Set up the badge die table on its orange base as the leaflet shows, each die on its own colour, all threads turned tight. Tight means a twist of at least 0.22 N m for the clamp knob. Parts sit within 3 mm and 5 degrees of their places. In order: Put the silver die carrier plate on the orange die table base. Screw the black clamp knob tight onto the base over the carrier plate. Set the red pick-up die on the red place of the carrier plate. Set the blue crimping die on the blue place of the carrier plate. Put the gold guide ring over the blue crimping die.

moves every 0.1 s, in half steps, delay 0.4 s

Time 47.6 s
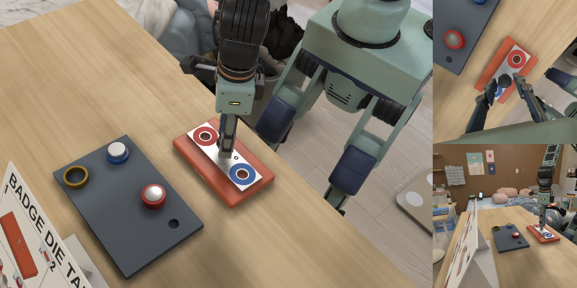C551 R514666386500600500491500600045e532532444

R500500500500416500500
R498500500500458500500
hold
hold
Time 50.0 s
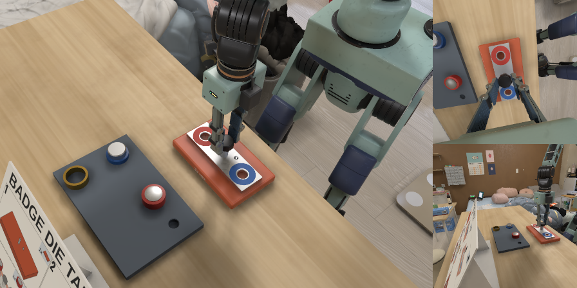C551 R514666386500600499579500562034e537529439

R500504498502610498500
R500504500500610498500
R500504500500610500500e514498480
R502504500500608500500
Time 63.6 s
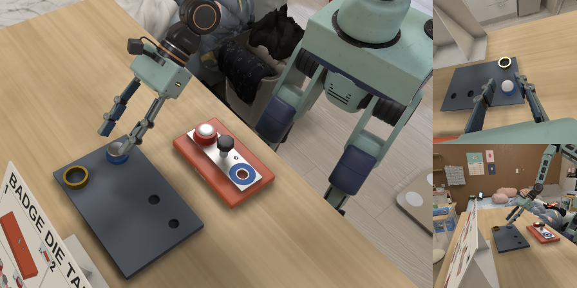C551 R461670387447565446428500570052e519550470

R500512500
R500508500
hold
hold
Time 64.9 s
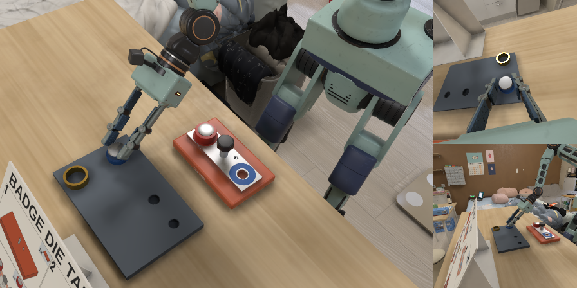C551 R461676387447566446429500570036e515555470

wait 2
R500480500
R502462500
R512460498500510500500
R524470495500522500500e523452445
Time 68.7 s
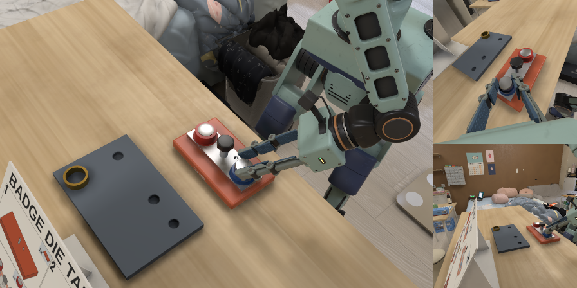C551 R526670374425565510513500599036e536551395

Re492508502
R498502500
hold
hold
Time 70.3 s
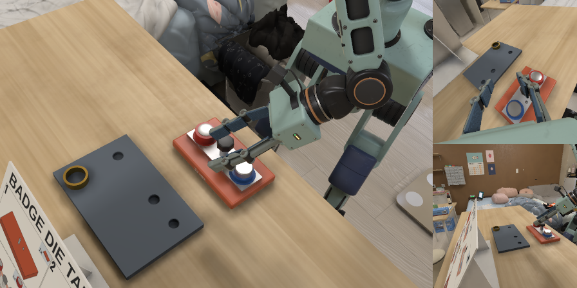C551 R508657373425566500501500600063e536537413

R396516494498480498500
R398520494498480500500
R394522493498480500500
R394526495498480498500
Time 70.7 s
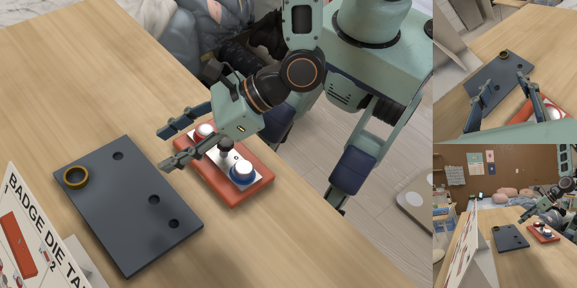C551 R485659372427567490486499599063e531536426

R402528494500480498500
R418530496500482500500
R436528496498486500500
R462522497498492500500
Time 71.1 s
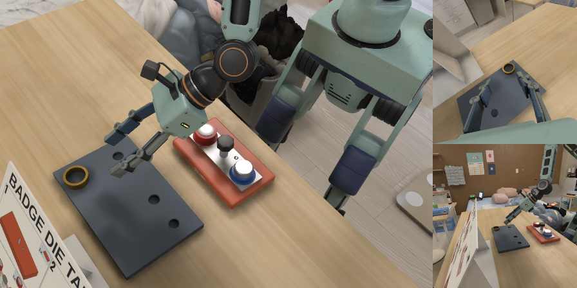C551 R461663371430568479472500596063e524541434

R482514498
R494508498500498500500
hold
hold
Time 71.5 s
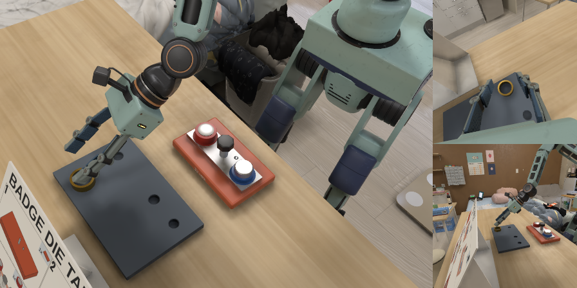C551 R445669371433569472461500592063e516549439

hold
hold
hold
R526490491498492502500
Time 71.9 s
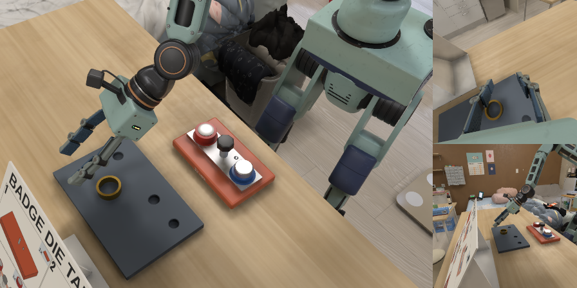C551 R443670371434569471459499591063e515551440

R552480483498484504500
R572484482498478504500
R585494476498474506500
R575506478496478504500
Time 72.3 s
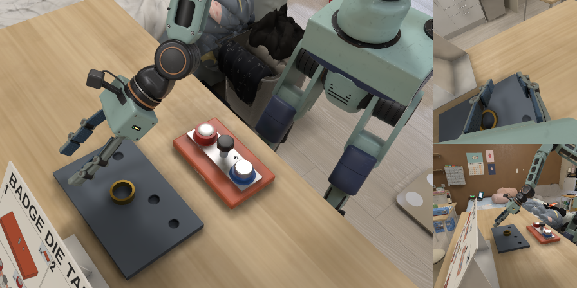C551 R444670371434569470459500591063e515551440

R556514483496482502500
R532516489498488502500
R514514496500492502500
R504508498
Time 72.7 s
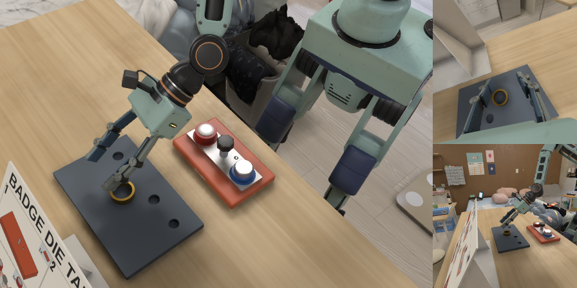C551 R461668366437566458444499583063e516549445

hold
hold
R500516498
R500532498
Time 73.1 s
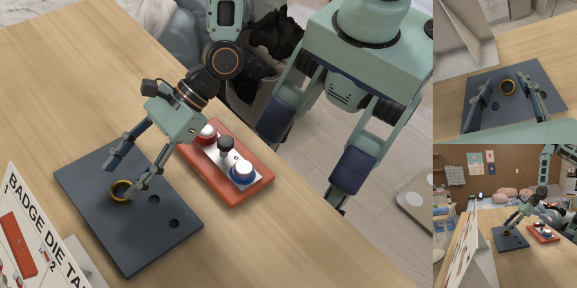C551 R467671364440564453438499578063e514552448

R500534498
R500524500
R500514500
R500508500
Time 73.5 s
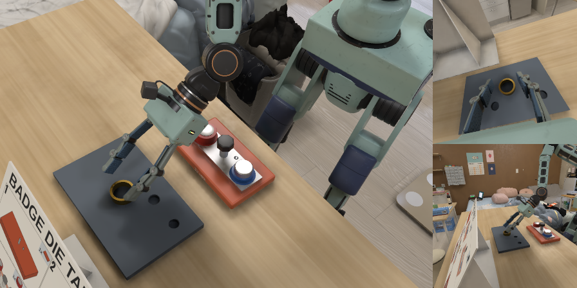C551 R467673364440564452437499578063e513554448

hold
hold
hold
R500500500498500500460
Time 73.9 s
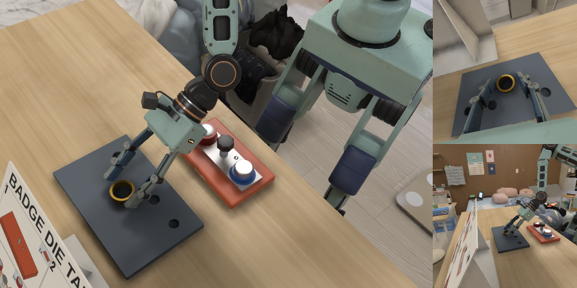C551 R467678364440564453437499578063e509559447

R500500500498500500460
R500500500500500500460
R500500500500500500460
R500500500500500500490
R500500500500500500490
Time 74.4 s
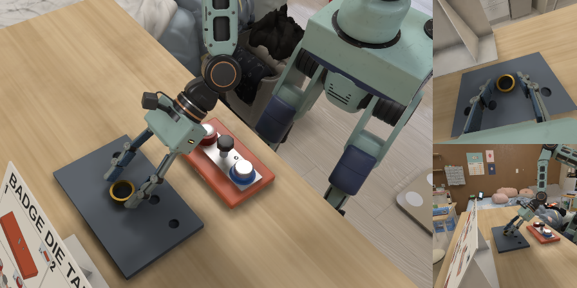C551 R467678364440564452438500578058e509560448

R500500500500500500490
hold
hold
hold
hold
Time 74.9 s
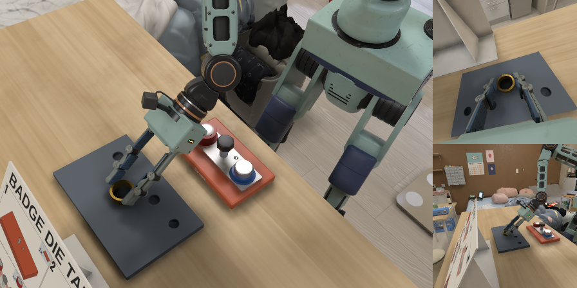C551 R467678364440564452438500578045e509560448

R500482500
R504462500500502500500
R522456505502510500500
R544460507502518500500
R566462512500526500500
R580464514500532500500
R588466516502534500500
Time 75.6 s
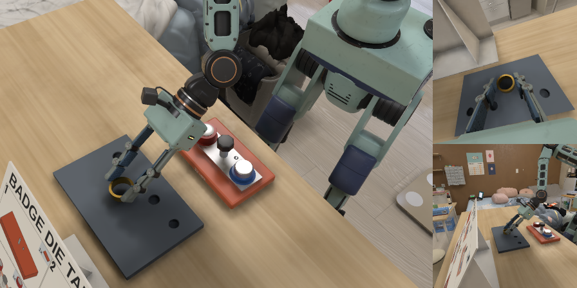C551 R467674364440564452438500578045e511556448

R588470518502534500500
R588474518502532500500
R592478518500534500500
R590484516500534500500
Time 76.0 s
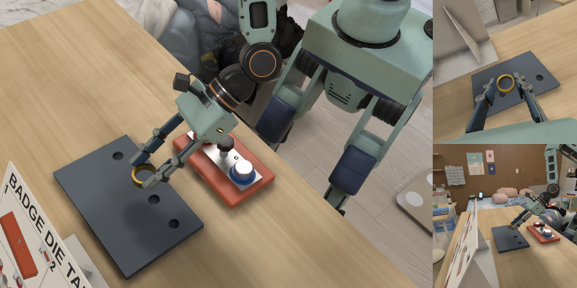C551 R480665366432564464453501588045e518546440

R592488516502534500500
R594500516502534500500
R588512516500532500500
R568528512500528500500e504550422
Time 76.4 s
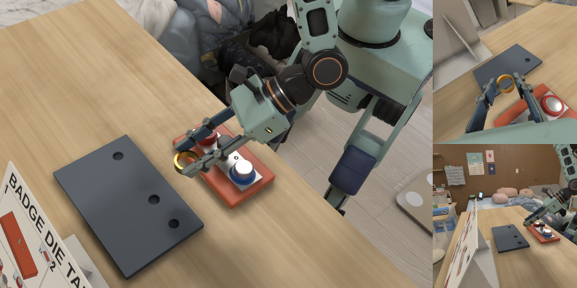C551 R500659370426564481476501597045e525542427

R544538507502522500500e496556436
R522534505502516498500
R508520502500508498500
R502508500
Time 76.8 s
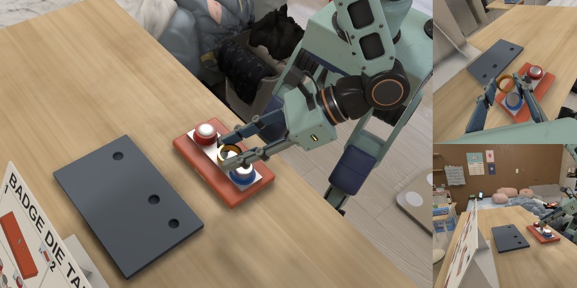C551 R520659373423564500500501600045e530545410

R500502498
hold
hold
R500502500
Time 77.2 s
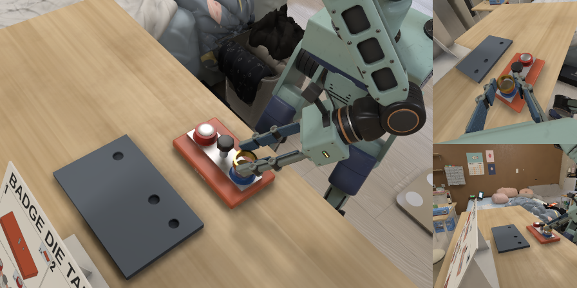C551 R526665374424564510513500599045e529554400

R500504498
R500508498
R500512500
R500514500
R500514500
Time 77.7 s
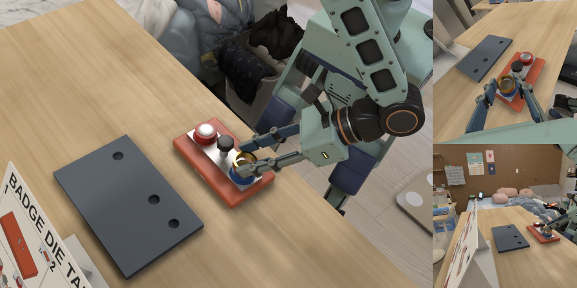C551 R526666374424564510512500599045e529554400

R500514500
R500514500
hold
hold
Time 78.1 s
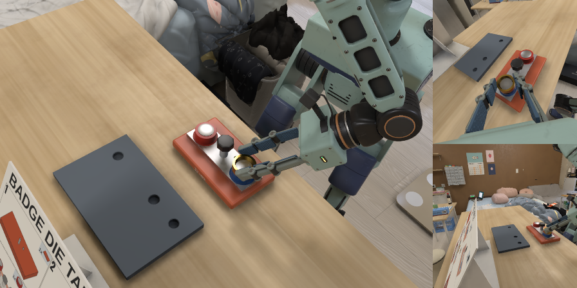C551 R526668374424564510512500599045e529557398

R500504500500500498511
hold
hold
hold
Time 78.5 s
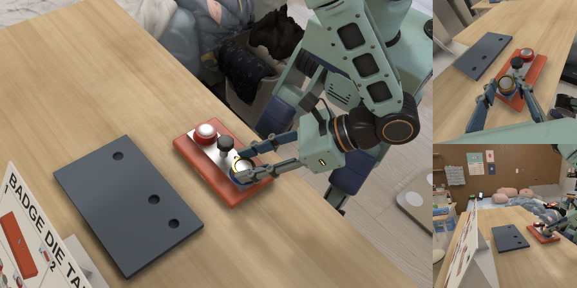C551 R526670374424564510512500599045e528559397

hold
hold
R500480500500500500506
R502460500
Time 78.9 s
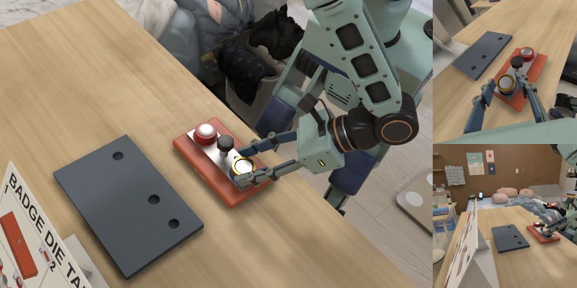C551 R526671374424565510512500599056e528559397

R508448500e511462524
R516440498500500502500e515458524
R530432497e528452521
R542428497e536450519
R542438495e532460513
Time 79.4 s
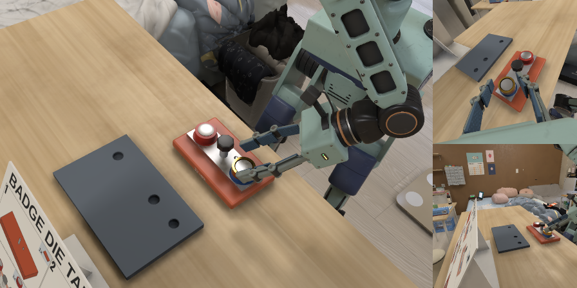C551 R526665374424565509512500599062e529555399

R534454495
R522474497
R512486498
R506496500
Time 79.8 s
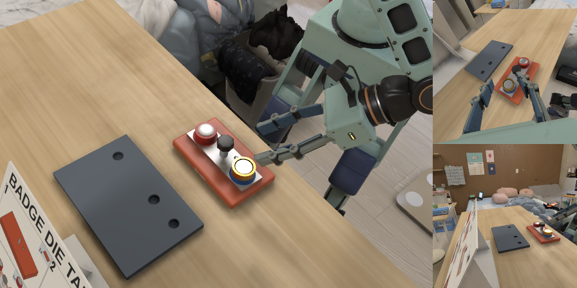C551 R534650373424565509512501599062e535544405

R502500500
hold
hold
hold
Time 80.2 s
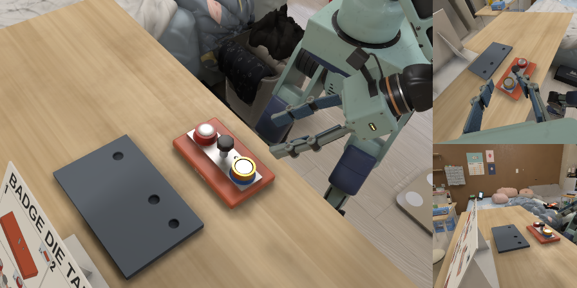C551 R538644372424564509512500599062e539540406

hold
hold
hold
hold
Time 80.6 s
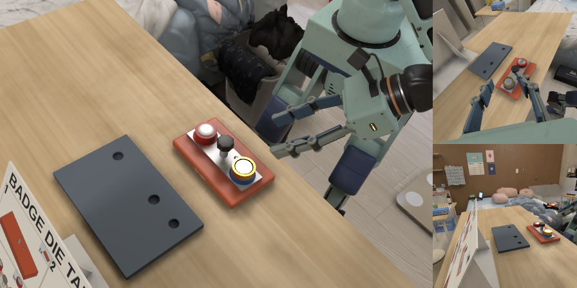C551 R538645372424564509513500599062e539540406

hold
hold
hold
hold
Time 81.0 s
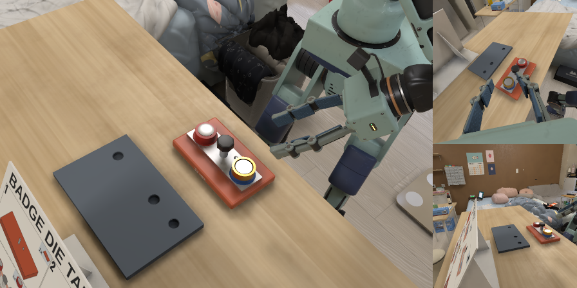C551 R538645372424564509513500599062e539540406

done
